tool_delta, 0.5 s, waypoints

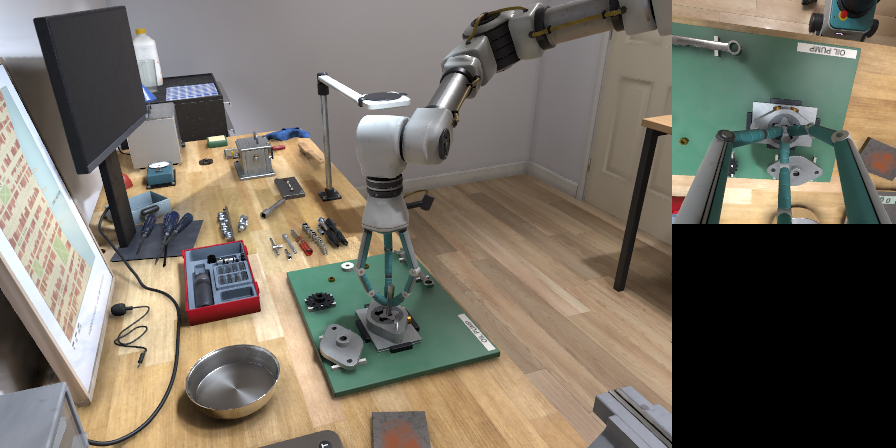R 66 526 784, 1 100 -5, -14 -4 -99, 7, tips 0 -10 199, 11 6 199, -6 4 198. Base. Camera 605, -2 43 90, 100 5 0

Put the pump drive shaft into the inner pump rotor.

R500500506500500512493t501506498i490491496m504499499
